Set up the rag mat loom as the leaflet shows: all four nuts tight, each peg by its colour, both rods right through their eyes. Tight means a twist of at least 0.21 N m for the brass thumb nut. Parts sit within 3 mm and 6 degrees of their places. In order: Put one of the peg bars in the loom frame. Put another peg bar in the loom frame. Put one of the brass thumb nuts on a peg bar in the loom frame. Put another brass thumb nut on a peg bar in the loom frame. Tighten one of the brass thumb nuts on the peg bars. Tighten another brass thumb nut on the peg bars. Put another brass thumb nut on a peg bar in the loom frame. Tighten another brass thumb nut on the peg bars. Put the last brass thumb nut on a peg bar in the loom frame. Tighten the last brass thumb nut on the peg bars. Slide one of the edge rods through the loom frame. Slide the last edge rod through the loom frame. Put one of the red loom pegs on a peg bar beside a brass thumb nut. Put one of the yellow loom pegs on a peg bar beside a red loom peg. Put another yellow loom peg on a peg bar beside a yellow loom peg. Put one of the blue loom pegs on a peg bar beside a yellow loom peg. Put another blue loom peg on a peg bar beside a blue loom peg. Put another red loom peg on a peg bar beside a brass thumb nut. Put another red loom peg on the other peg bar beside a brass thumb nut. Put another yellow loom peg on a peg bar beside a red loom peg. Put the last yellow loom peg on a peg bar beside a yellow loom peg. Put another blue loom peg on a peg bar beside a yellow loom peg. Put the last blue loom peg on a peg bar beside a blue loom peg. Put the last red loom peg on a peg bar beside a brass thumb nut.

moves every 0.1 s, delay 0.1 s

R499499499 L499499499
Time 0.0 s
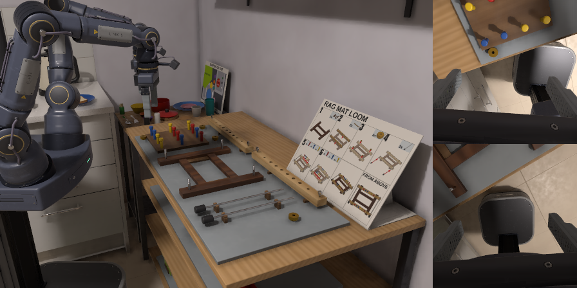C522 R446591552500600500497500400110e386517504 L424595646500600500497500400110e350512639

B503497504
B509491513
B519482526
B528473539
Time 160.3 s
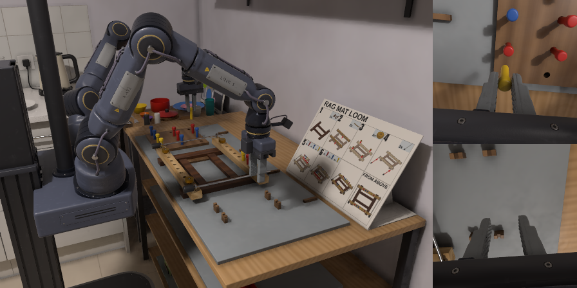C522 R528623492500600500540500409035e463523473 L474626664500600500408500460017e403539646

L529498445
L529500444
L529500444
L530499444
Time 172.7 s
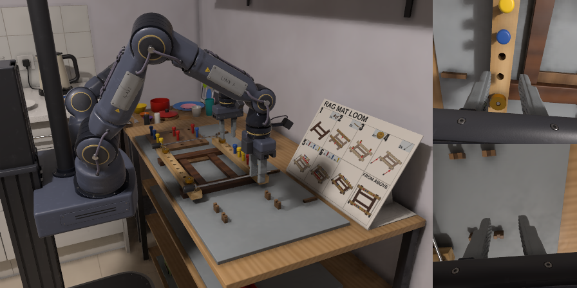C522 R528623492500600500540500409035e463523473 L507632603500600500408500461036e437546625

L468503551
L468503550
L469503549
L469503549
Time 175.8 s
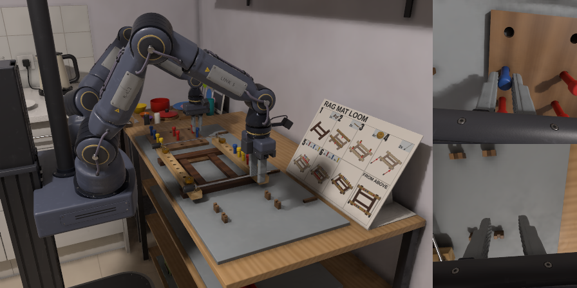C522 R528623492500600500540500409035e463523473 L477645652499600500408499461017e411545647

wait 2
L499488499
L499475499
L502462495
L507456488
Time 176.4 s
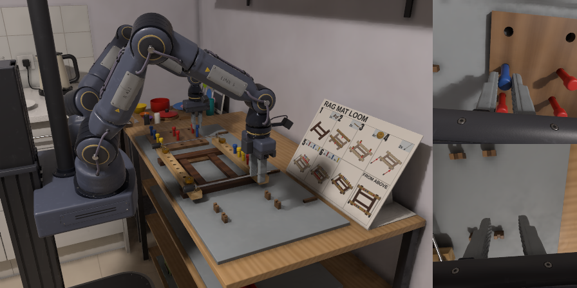C522 R528623492500600500540500409035e463523473 L478638652500600500408500461017e408541645

L517465472
L526479457e519498488
L531492450500500500500
L532497449
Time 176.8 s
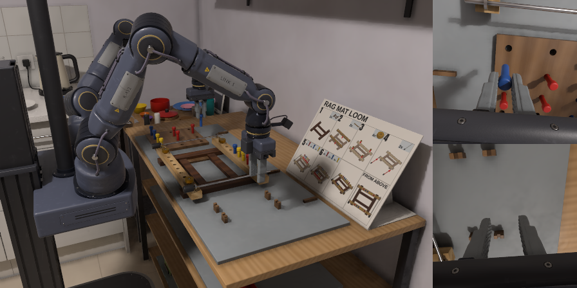C522 R528623492500600500540500409035e463523473 L486626638500600500408500461017e415539639

L531500449
L531500449
L531499449
L531499449
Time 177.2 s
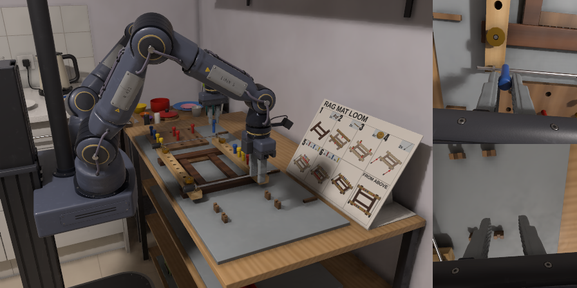C522 R528623492500600500540500409035e463523473 L500626616500600500408500461017e429542629

L528501454
L525503459
L517507472
L508509484
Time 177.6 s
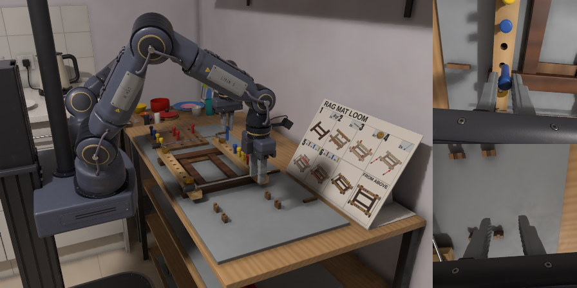C522 R528623492500600500540500409035e463523473 L512627597499600500408500461017e441547619

L502506494
hold
hold
hold
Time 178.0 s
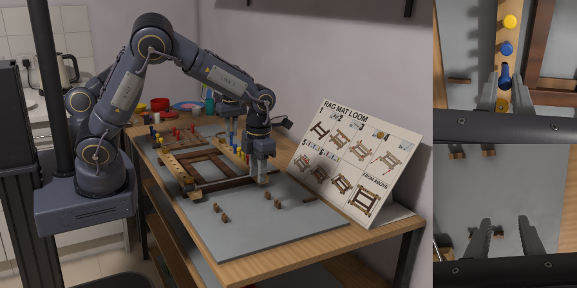C522 R528623492500600500540500409035e463523473 L513629594500600500408500461017e442548618

hold
hold
L499499501
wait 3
L498504502
L498509504e502507505
L498511503
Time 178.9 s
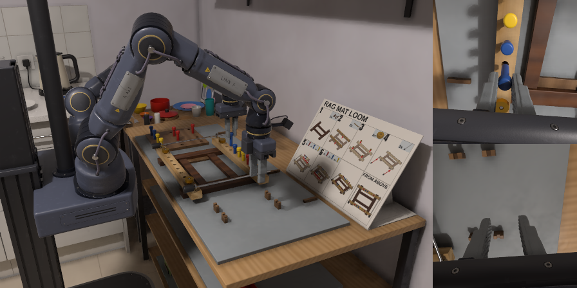C522 R528623492500600500540500409035e463523473 L513631595500600500408500461017e442549619

L498511502
L498511501
L499511500
L499512500
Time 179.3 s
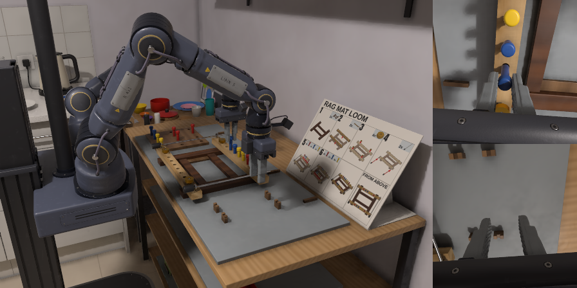C522 R528623492500600500540500409035e463523473 L513635595500600500408500461017e443550620

L498515502
L498511502
hold
L498504501
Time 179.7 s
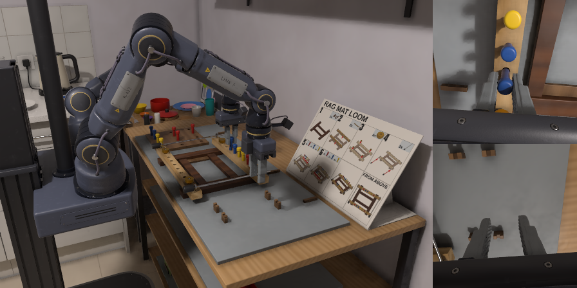C522 R528623492500600500540500409035e463523473 L513638595500600500408500461017e443552620

hold
L498503501
L498497501
L498490499
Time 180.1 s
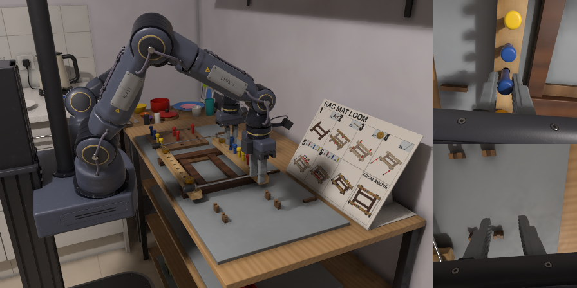C522 R528623492500600500540500409035e463523473 L513638595500600500408500461017e443552620

L499485498
L499485498
L499491499
hold
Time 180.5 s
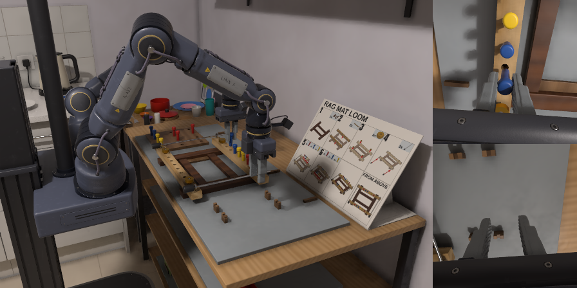C522 R528623492500600500540500409035e463523473 L513633595500600500408500461017e442549619

hold
L499504501
L499508501
L499509501
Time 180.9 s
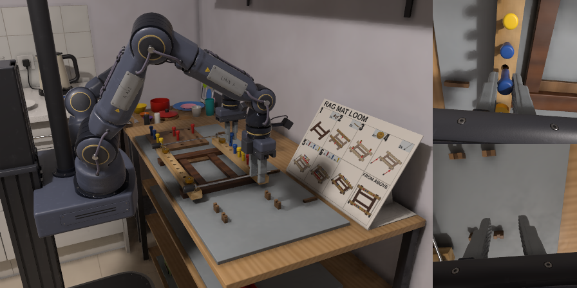C522 R528623492500600500540500409035e463523473 L513634595500600500408500461017e443550619

L499509501
L499509501
L499508500
L499505500
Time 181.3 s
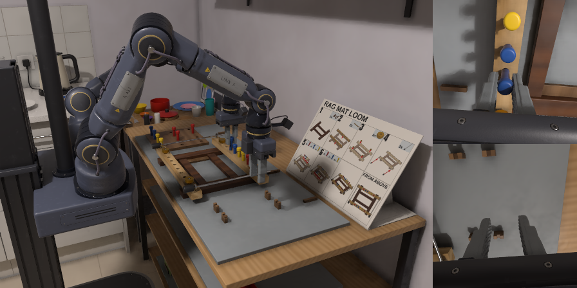C522 R528623492500600500540500409035e463523473 L513638595500600500408500461017e444552619

hold
hold
hold
L499502500
L499506500
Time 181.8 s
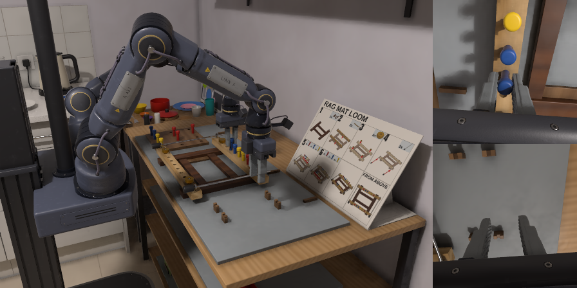C522 R528623492500600500540500409035e463523473 L513639595500600500408500461017e444552619

L499508500
L498509500
hold
hold
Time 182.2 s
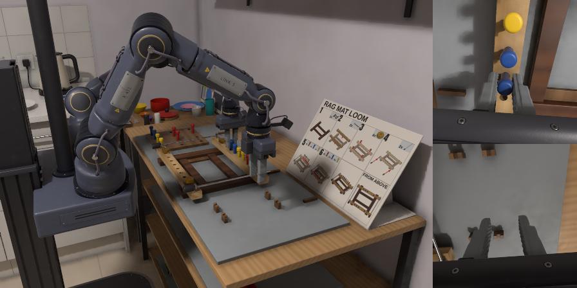C522 R528623492500600500540500409035e463523473 L513641595500600500408500461017e444553619

hold
L499504500
hold
L499504500500500500519
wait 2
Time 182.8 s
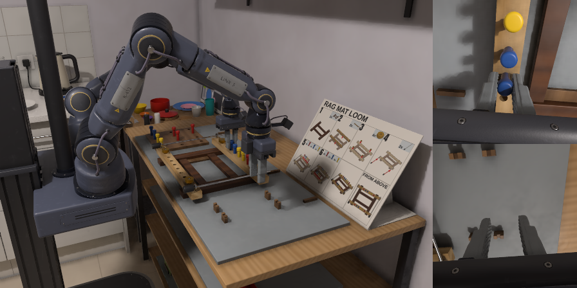C522 R528623492500600500540500409035e463523473 L513642595500600500408500461017e445553619

hold
hold
hold
L498496500
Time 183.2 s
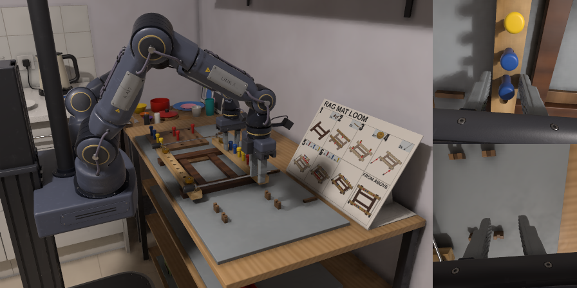C522 R528623492500600500540500409035e463523473 L513643595500600500408500461036e445554619

L499487500
L497476503
L489473517
L479478533
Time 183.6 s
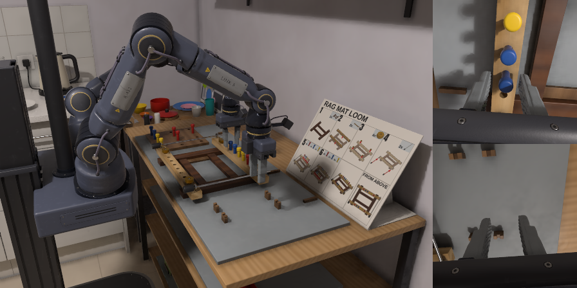C522 R528623492500600500540500409035e463523473 L513636596500600500408500461036e441549621

L472490545e472489529
L467498553
L466503555
L466503555
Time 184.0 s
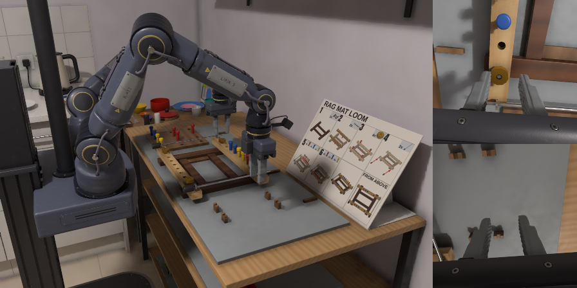C522 R528623492500600500540500409035e463523473 L501633616500600500408500461036e427544633

L467504554
L467504554
L466504555
L466503554
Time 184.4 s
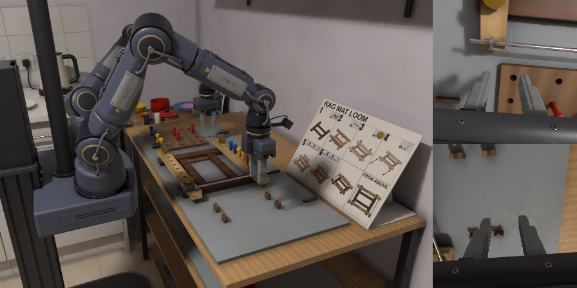C522 R528623492500600500540500409035e463523473 L487635640500600500408500461036e414542642

L469503550e475503516
L472503545e479505515
L479502534
L485501524
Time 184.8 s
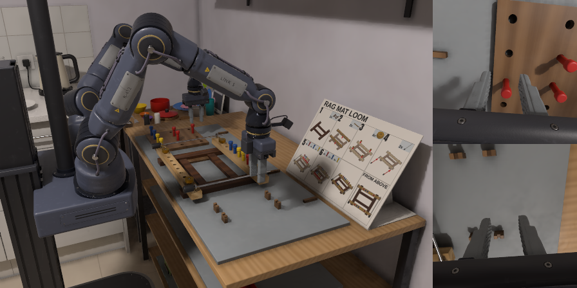C522 R528623492500600500540500409035e463523473 L475636661500600500408500461036e405543648

L492500512
hold
hold
hold
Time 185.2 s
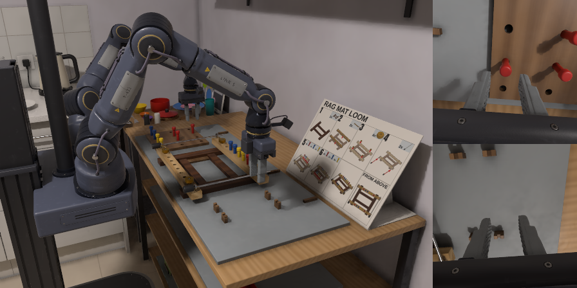C522 R528623492500600500540500409035e463523473 L472636665500600500408500461036e403543649

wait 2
L500500499
hold
L499499499
L499499499
hold
